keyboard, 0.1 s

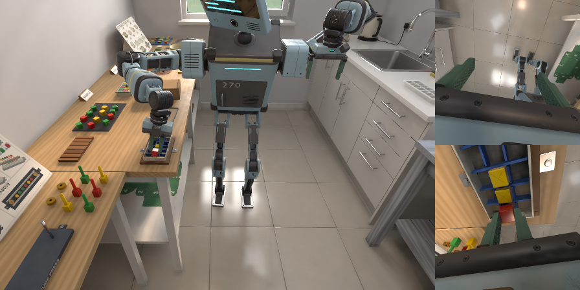R -249 619 795, -20 96 -18, 98 20 -2, 24. L 433 376 973, 0 100 0, -100 0 6, 110. Base. Camera 675, 0 60 80, 100 -1 0

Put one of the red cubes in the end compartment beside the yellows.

R> d1 f2 w1 x2
